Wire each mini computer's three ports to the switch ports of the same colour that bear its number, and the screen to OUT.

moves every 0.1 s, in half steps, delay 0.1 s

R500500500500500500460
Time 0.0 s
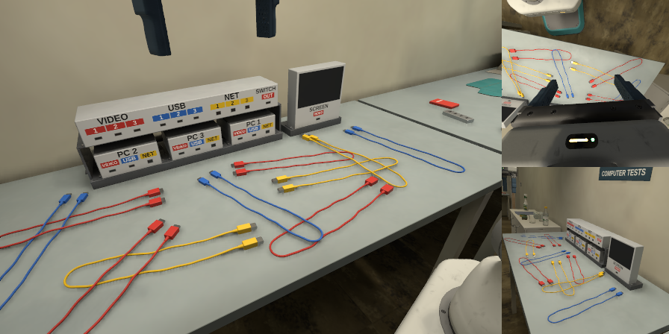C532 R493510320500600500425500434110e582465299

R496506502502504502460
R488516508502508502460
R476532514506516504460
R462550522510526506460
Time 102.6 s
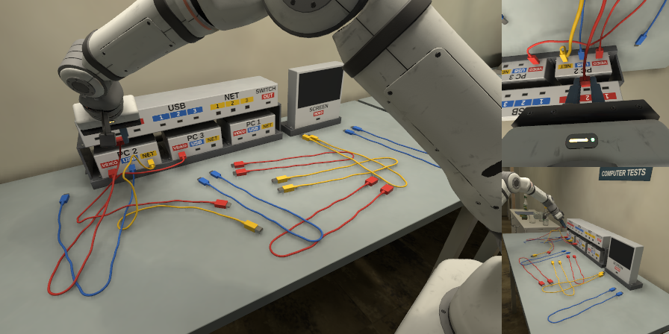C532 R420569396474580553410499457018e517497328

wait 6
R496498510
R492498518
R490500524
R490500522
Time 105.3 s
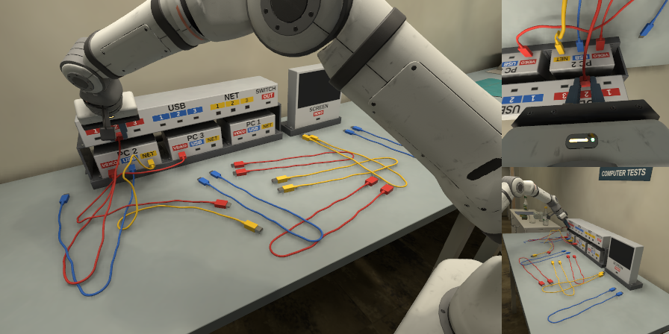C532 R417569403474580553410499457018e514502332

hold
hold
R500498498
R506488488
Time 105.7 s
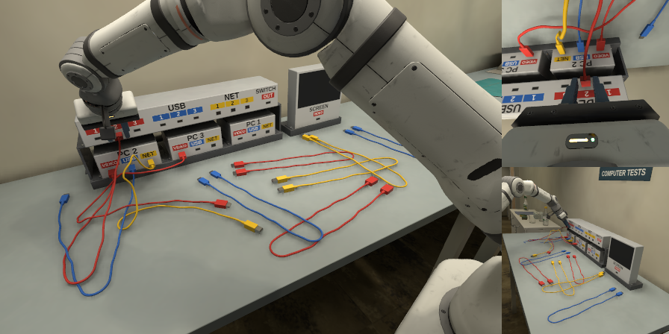C532 R417569403474581553410500457028e514502332

R512476476
R520458460
R526450452500502500500
R530458456500512500500
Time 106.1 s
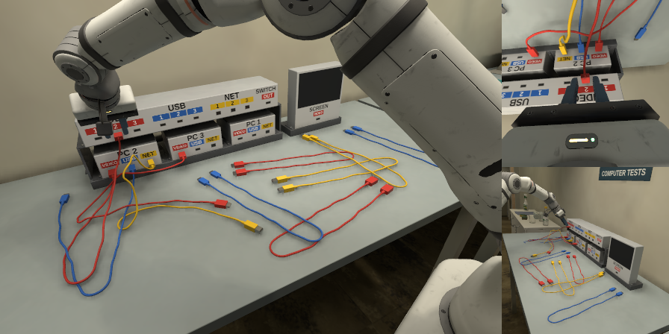C532 R420564397474580553410500457028e517498329

R532478466500524498500
R530500480498532498500
R530510488498538500500
R530514492498540500500
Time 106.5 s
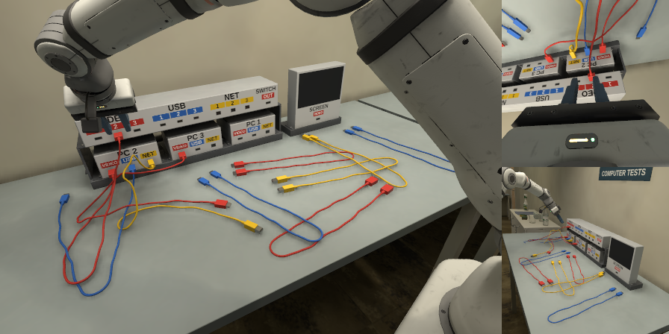C532 R426560391484581557404500472028e520493324

R530514490498540500500
R530514490498540498500
R532514490500542498500
R530514490500542500500
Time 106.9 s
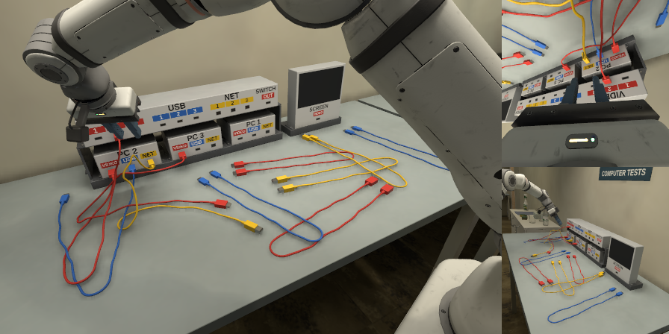C532 R432563389500582558400500500028e517495323

R530516492498540500500
R530514492498540500500
R530514490498540500500
R530514490498540500500
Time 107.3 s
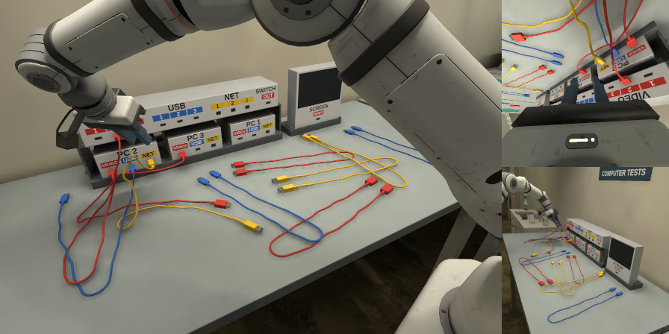C532 R438566387517582555404500529028e514498323

R530512490498540500500
R530516492500540500500
R530516492500540500500
R532514490498540502500
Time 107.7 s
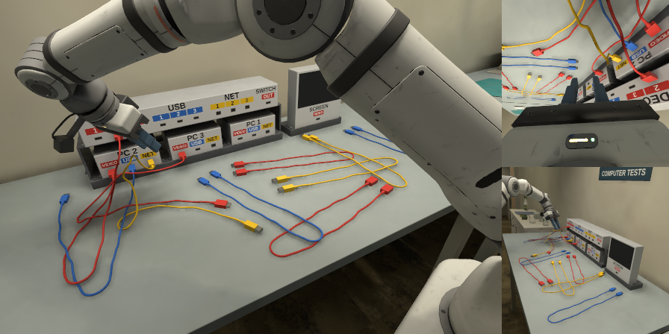C532 R444569385531582548416500554028e511502325

R532514490498540502500
R530514492498540500500
R530514492500542500500
R530514492500542500500
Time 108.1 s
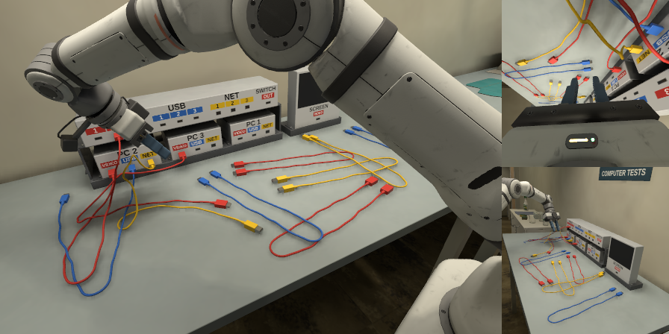C532 R450572383542583536434500575028e510504327

R530514490500540502500
R530514490498540502500
R532514490498540502500
R530514492498540500500
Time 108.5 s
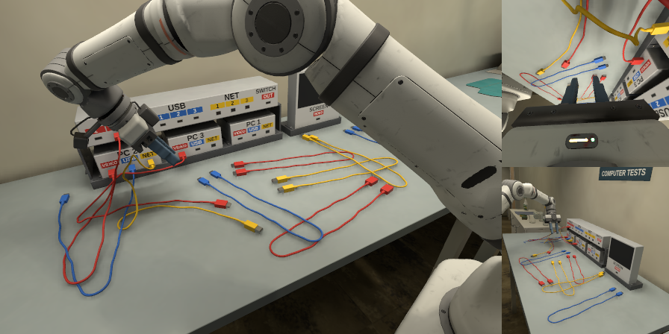C532 R456575381550584522459500591028e510506330

R530514490500540500500
R530514492500540502500
R530514490500540502500
R530514492500540502500
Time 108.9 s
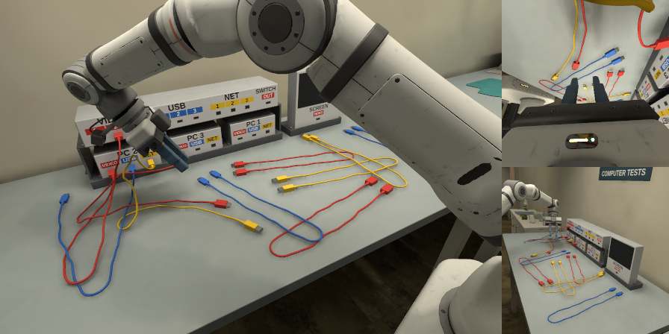C532 R462578379553584508485500599028e511506334

R532520490500540500500
R532528490500540502500
R530536490500536502500
R524538494500524502500
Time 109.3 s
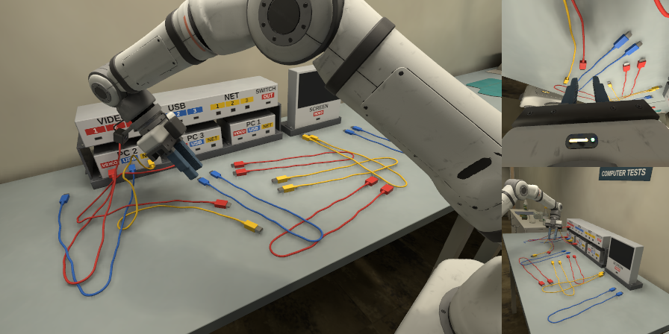C532 R468582377552585493514500599028e514505337

R514536496498512500500
R508524498
R502514500
hold
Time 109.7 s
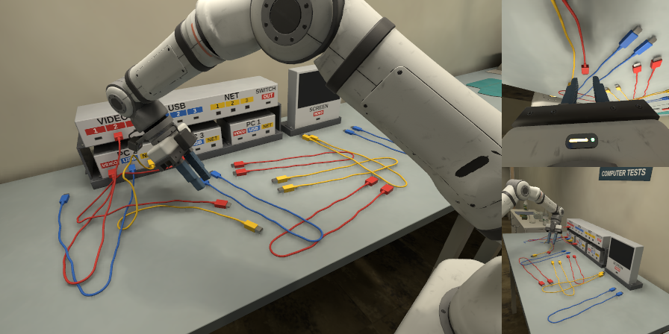C532 R471589376552585488522501598028e515505339

hold
hold
R510508498502496500500
R520518496502492500500
R532530494500488500500
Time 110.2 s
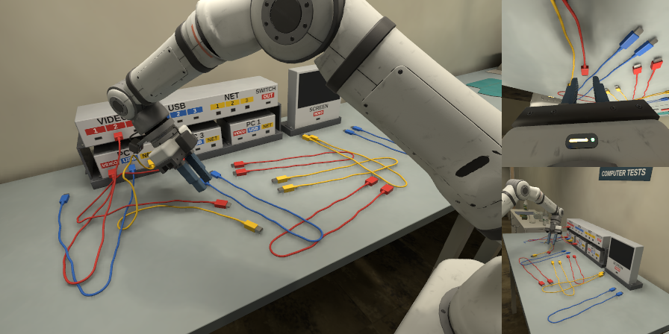C532 R472590376552585489520500598028e515505339

R534536494500488500500
R528538496500490500500
R516536496
R508532498500496500500
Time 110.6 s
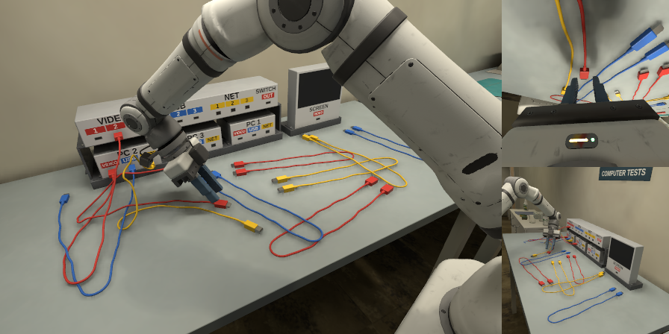C532 R478597375553585493513500599028e517502338

R504526500
R500514500
hold
hold
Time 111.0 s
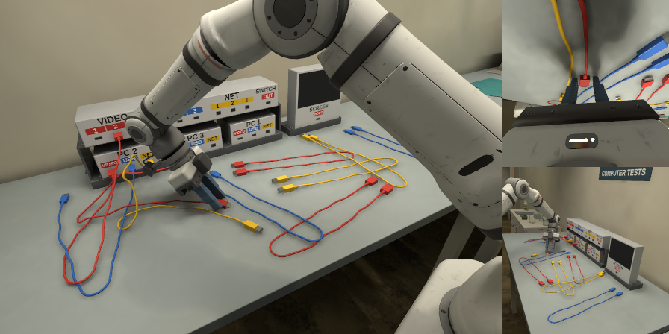C532 R479602375553585494511500599028e516504338

R500500500500502500472
R500500500
hold
hold
hold
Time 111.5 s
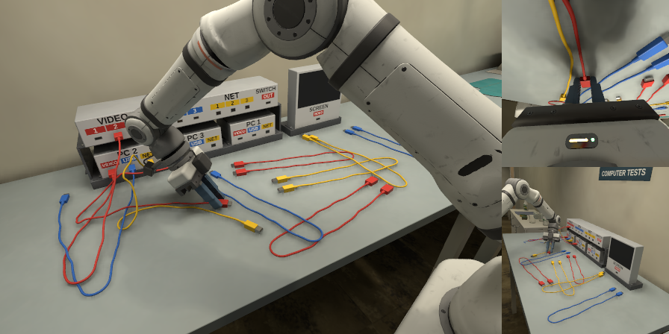C532 R478602375553585493512500599018e516504338

hold
R500482500500498500500
R498464500500496500500
R492448502502486502500
R484446502500476500500
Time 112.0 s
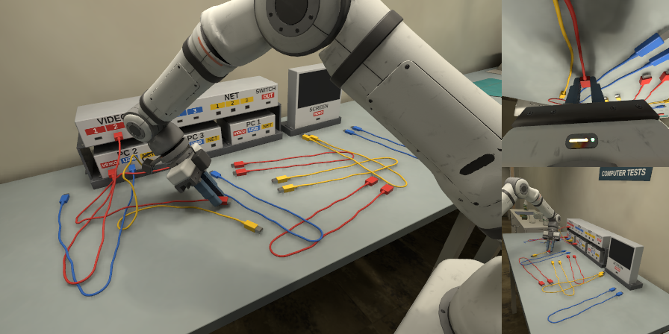C532 R478599375553585494511500599018e517502337

R478452504500466498500
R476464506500462498500
R476474506500460500500
R476480506500460500500
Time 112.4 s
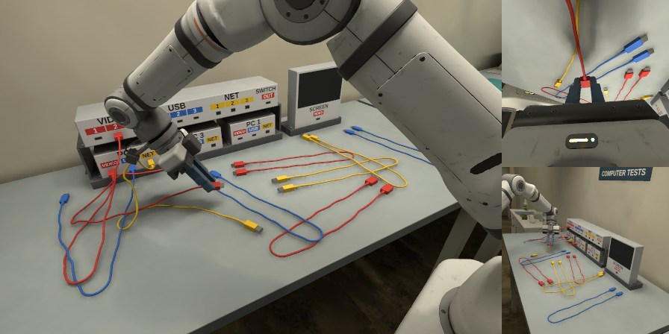C532 R474589376553585505490500600018e517499333

R474482504500460500500
R472482506500462500500
R474482506500462500500
R476484506500460500500
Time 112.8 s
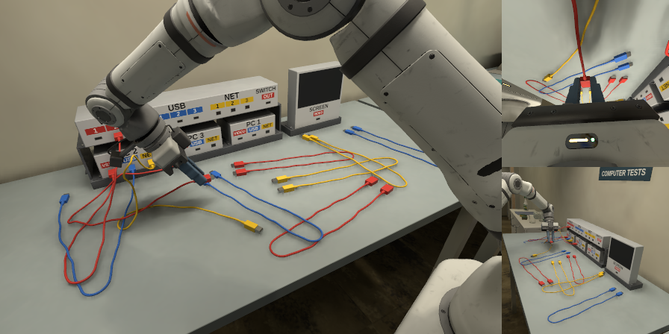C532 R469585377549585519463500593018e517498329

R476484506500460500500
R474482506500460500500
R474482506500460500500
R474482504500460500500
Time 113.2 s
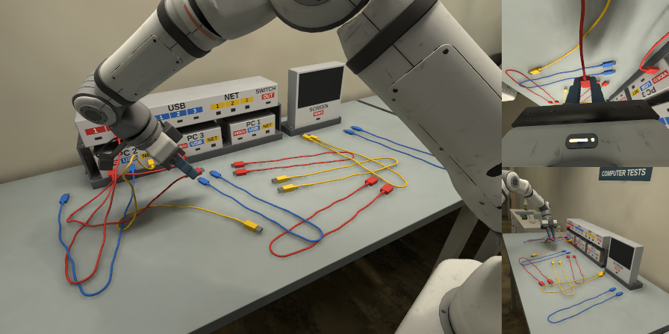C532 R464582378542585532439500579018e518496326

R476482504500462500500
R474482506502462500500
R474482506502460500500
R474482506500460500500
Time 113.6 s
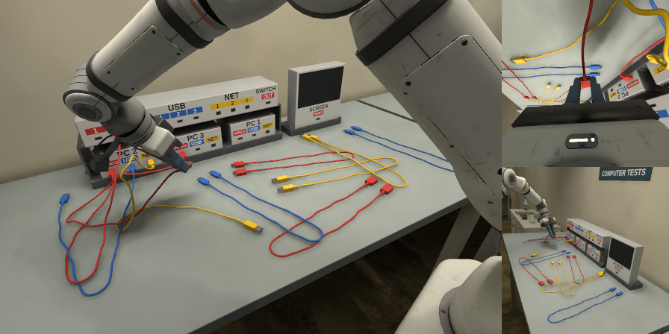C532 R459579380532584543420500560018e520493323

R476482506500460500500
R476482506500462500500
R474482506500460500500
R474482506500460500500
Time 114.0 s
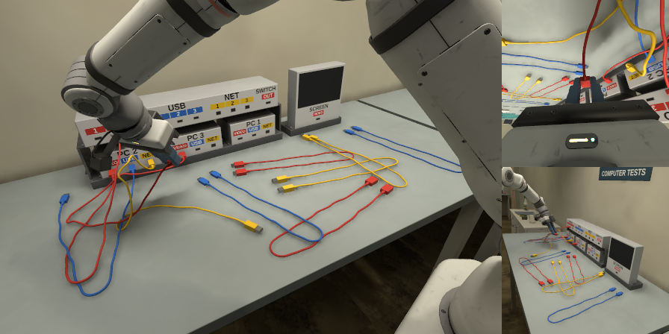C532 R454575381519584550406500535018e522490321

R476482506500460500500
R476482506500462500500
R474482506500462502500
R474482506500460500500
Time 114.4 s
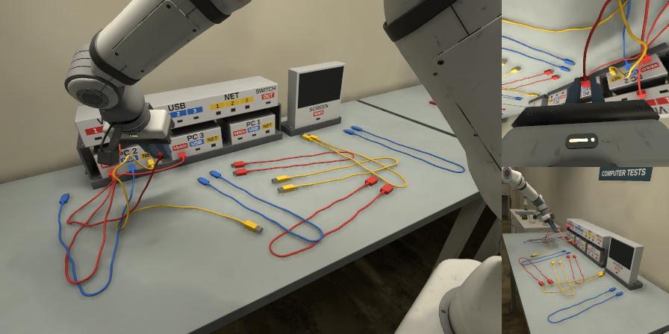C532 R449572382505584554400501508018e526487320

R474482506500460500500
R474482506500460500500
R472484510500460500500
R470486518500462500500
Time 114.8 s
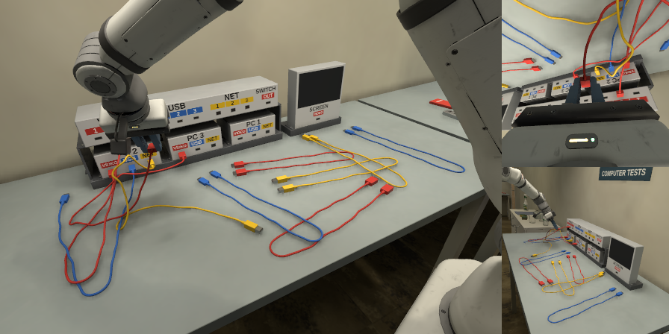C532 R443568384490584553402500480018e529484320

R466494532500468500500
R464504546500476502500
R464510554500486500500
R470512556
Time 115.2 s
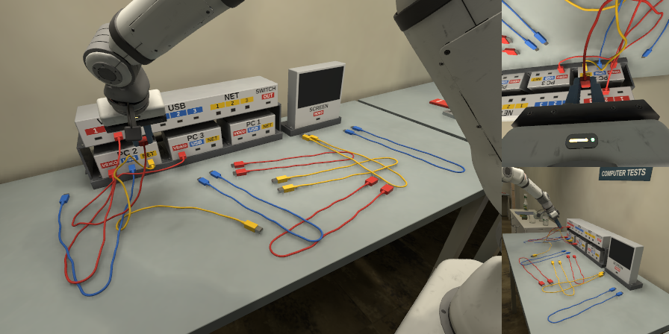C532 R437567389478584549409500459018e529486324

R476508546
R484504536
R490500520
R496500508
